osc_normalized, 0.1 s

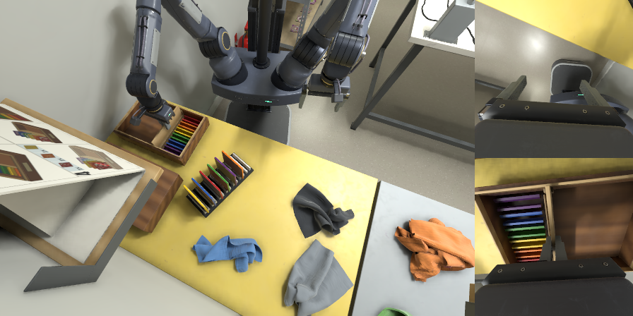R 455 -328 66, 0 0 -100, -28 -96 0, 5. L 370 231 172, 0 0 -100, 0 -100 0, 110. Base. Camera 884 56 801, -41 -10 -91, -16 99 -4

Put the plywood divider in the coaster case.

[-0.002, -0.001, -0.015, 0.000, 0.000, 0.000, 0.92, 0.000, 0.000, 0.000, 0.000, 0.000, 0.000, -1.00, 0.000, 0.000, 0.000]
